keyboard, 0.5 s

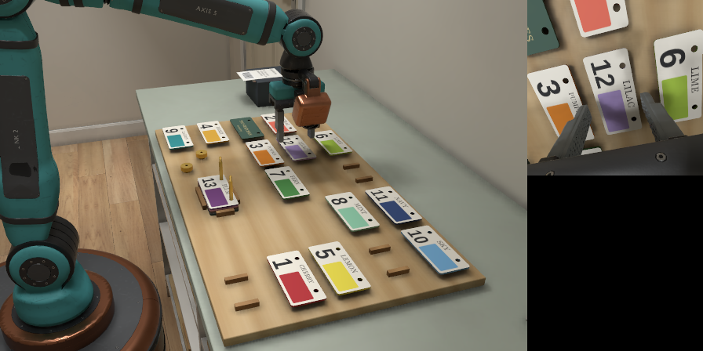R 69 502 1085, 0 100 -1, 95 0 30, 62. Camera 565, 0 49 87, 100 0 0

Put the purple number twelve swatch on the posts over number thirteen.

> d1 f13
